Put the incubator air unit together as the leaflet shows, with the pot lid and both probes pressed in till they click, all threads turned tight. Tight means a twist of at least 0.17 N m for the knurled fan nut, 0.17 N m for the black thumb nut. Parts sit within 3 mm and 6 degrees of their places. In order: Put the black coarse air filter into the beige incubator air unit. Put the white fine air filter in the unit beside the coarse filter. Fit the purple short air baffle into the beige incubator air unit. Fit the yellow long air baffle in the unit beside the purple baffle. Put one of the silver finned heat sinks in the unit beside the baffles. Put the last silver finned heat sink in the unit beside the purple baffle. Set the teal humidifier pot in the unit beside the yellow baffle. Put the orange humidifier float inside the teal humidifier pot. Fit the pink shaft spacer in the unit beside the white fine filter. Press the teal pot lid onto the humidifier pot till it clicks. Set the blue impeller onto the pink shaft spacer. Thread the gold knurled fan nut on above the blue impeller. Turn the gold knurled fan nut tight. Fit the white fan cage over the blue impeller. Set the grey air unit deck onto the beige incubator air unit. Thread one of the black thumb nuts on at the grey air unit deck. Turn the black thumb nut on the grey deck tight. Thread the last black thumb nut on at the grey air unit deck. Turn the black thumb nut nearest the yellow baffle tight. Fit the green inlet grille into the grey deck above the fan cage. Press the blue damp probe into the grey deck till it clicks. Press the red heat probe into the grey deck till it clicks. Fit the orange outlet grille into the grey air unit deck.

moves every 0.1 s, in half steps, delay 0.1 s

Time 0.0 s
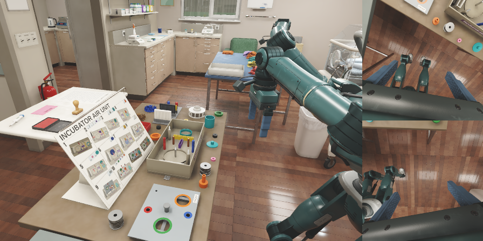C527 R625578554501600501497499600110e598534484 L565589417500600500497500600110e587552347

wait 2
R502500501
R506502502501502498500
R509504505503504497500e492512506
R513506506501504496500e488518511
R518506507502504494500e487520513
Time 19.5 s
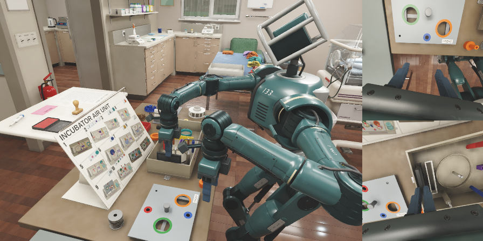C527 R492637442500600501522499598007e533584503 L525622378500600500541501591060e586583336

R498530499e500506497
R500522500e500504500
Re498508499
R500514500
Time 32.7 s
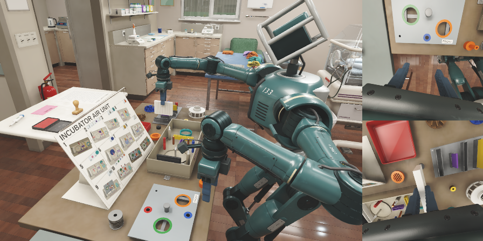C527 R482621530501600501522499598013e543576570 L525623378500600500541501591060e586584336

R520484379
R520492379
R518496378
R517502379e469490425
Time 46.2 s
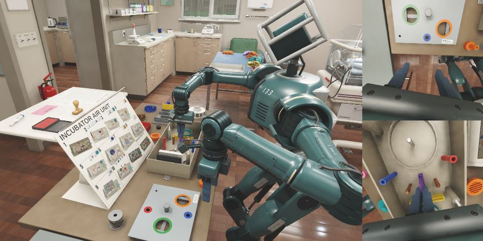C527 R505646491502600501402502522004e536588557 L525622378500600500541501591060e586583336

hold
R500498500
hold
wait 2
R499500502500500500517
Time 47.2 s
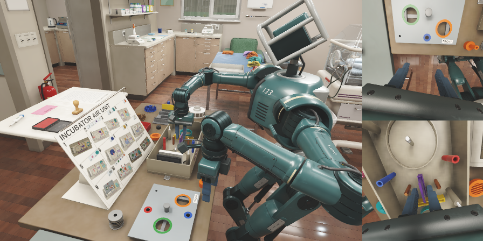C527 R505647491502600501402502522021e536588558 L525622378500600500541501591060e586583336

hold
R500488500
R500470500
R497454516500508500500
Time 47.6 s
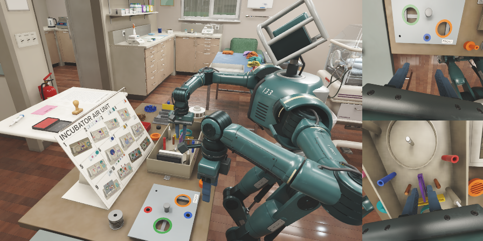C527 R504644491502600501402502522021e536587558 L525622378500600500541501591060e586583336

R492450548500522500500
R485458578500536500500e528476554
R481470601500546500500e536482563
R478482611500550500500e542490566
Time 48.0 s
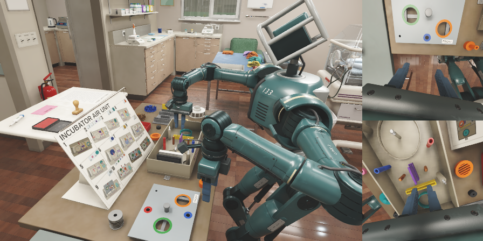C527 R502635505502600501410501544021e541583568 L525622378500600500541500591060e586583336

R478488614500552500500e546494564
R478492614500552500500e543492554
R478494617503554500500 Le500500500
R477498616503552500500
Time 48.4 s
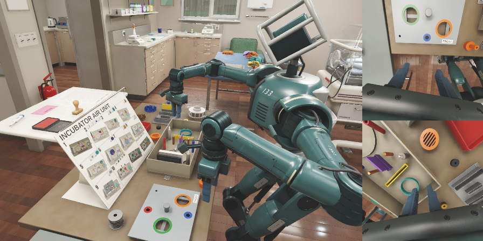C527 R497634529502600501433501574021e551581580 L525623378500600500541500591060e586584336

R477498616500552500500
R480504616500552500500
R478502614502552501500
R478504617502554501500
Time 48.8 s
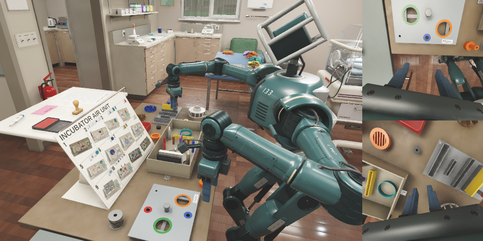C527 R493634553502600500465500594021e558582587 L525622378500600500541501591060e586583336

R477506616500554500500
R478510614500552500500
R478512614502552501500
R480514603502546501500
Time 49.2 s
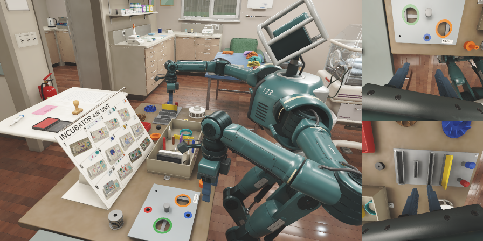C527 R489635578502600500503500600021e561583589 L525622378500600500541501591060e586583336

R484518583500538500500
R489516551500524500500e492498494 Le498500499
R495508522
hold
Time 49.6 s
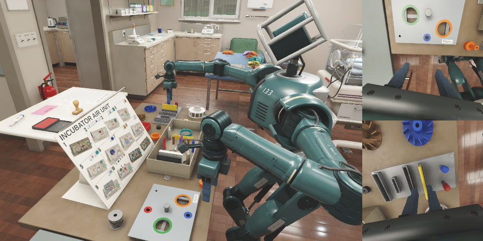C527 R486638590502600499522500597021e560584588 L525622378500600500541501591060e586583336

hold
hold
R500522500
R500544500
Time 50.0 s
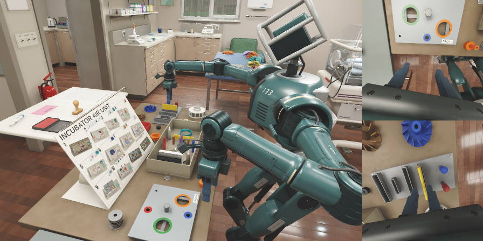C527 R486639590501600500522500598021e560584588 L525622378500600500541501591060e586583336

R500554500
R500544500
R500528500
hold
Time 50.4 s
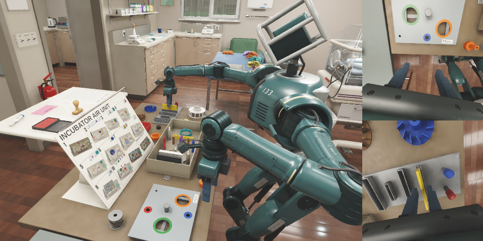C527 R486649590502600500522500598021e560588588 L525622378500600500541501591060e586583336

hold
hold
R500498500500498500479
hold
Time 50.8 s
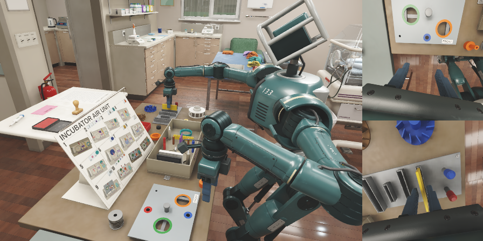C527 R486649590502600500521500598015e560588588 L525622378500600500541501591060e586583336

R500500500
hold
hold
hold
R500488500
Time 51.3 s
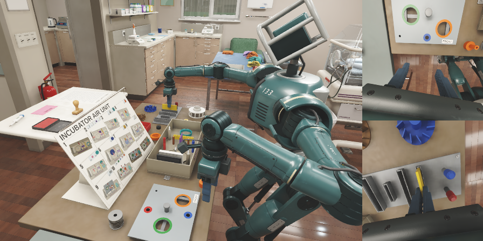C527 R486649590502600500521500598004e560588588 L525622378500600500541501591060e586583336

R500466500
R504448483
R512446448
R522450414500500500500
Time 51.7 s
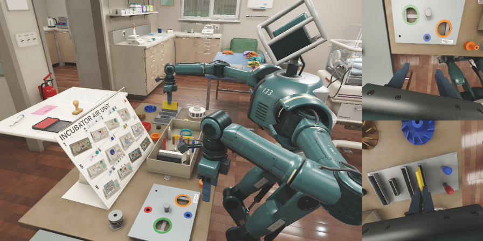C527 R487640585501600500521500598004e561585589 L525622378500600500541501591060e586583336

R527456395e506480505
R529462386e498478499
R530468382
R531474381
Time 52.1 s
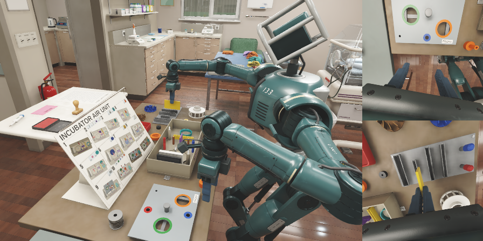C527 R493632562501600501521499598004e562581589 L525623378500600500541501591060e586583336

R531474381
R531480381
R529484381e463486467
R529492381
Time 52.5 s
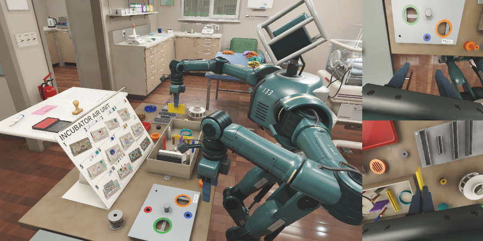C527 R499627538501600501522499598004e556580584 L525622378500600500541501591060e586583336

R530498379
R531512381
R530528385
R524546405
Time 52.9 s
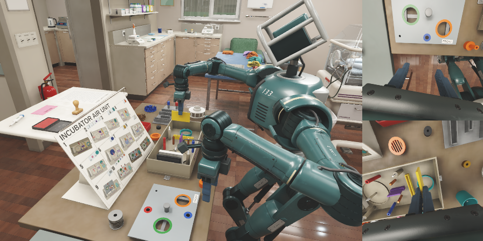C527 R505630513501600501522499598004e546580574 L525622378500600500541501591060e586584336

R515562435
R508556465
R505528488e495508493
R501506498500500500500e500496500
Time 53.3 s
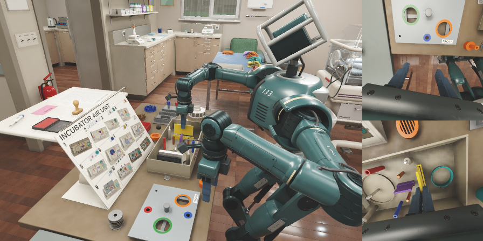C527 R508640504501600501521499598004e542584569 L525622378500600500541501591060e586583336

hold
hold
hold
R499506502
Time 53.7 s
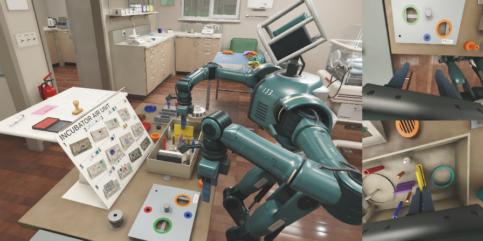C527 R508640504501600501521499598004e542584569 L525623378500600500541501591060e586583336

R499516502
R499520502
R499518502
R500510500
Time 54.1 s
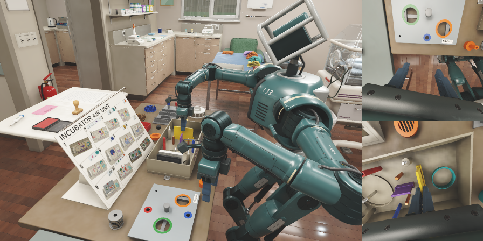C527 R508643504501600501521499598004e542586569 L525622378500600500541501591060e586583336

hold
hold
R500508500
R500516500
R500520500498500499500
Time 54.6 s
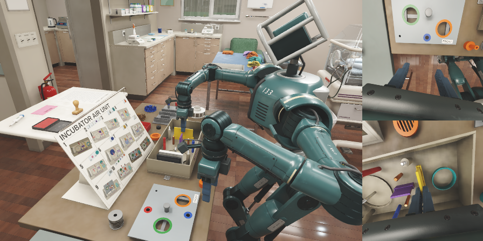C527 R508645504501600501521499598004e542587569 L525622378500600500541501591060e586583336

R500516500
R500506500
R500502500
R500500500
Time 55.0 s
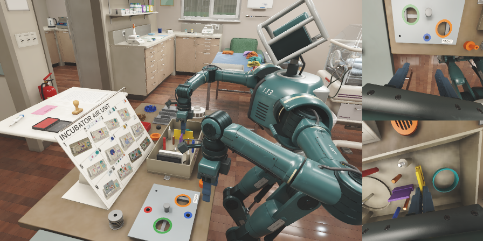C527 R508647504502600500522499598004e542588569 L525622378500600500541501591060e586583336

hold
hold
R500500500500500500519
hold
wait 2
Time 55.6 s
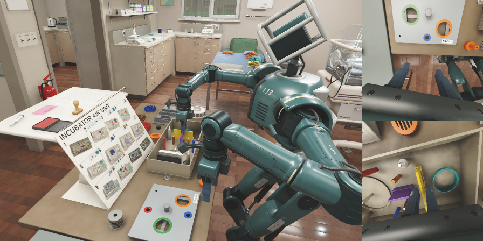C527 R508647504502600500522499598023e542588569 L525622378500600500541501591060e586583336

hold
hold
R500490500 L484498500500496500500
R500470500 L456496500500484500500
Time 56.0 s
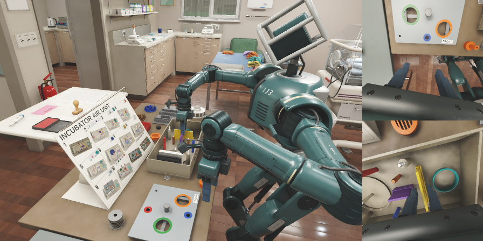C527 R508646504502600500522499598023e542587569 L524622378500600500540501592060e585583336

R506452515500496500500 L425500500500472500500
R519440539500492500500 L401510501500462500500
R534442569500486500500 L389520502500456500500e415486531
R544450588500482500500e565476575 L387526502500454500500
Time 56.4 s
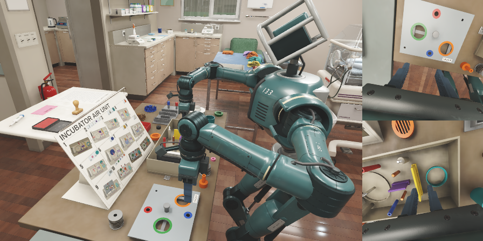C527 R511635512501600500516499599023e548583576 L505624378501600500516500599060e569581340

R549460600500480500500e580480579 L383526500499456502500
R553466606501478498500e590484577 L383532500499456502500
R553472609501478498500 L385534501499456502500
R553476609501478498500 L385536501499456502500
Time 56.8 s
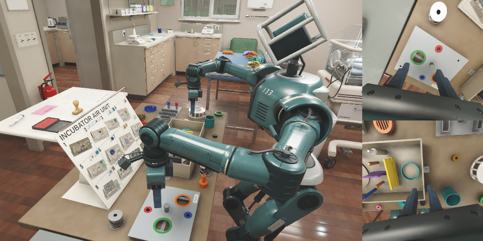C527 R522627533501600500501500600023e566579592 L481630379501600500484500599060e551580351

R551480605501478498500 L391536500500458503500
R549484600501478498500 L395538501500458503500
R547486596500480500500 L406536500499464502500
R551490602500480500500 L422536500499470502500
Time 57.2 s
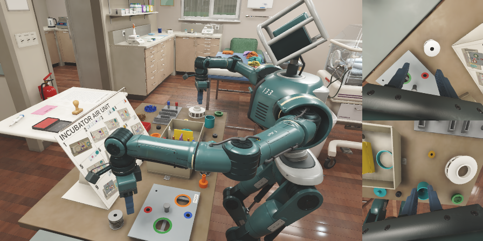C527 R533623554501600500485500599023e588581602 L460638379501600501456500590060e534583368

R549494600501478498500 L443532500499478502500
R544500585503482500500 L470520499
R528506560503488500500
R516506531501492498500
